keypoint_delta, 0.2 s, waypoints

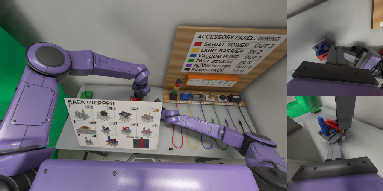R -5 667 335, -76 42 49, 54 0 84, 0. L -13 613 381, 1 100 -1, 85 -1 -53, 6. Base. Head 1 58. Camera 1538, 0 84 54, 100 0 0

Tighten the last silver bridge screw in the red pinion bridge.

R500503500498502496503502503 L503500498488500496511500503 B500500500
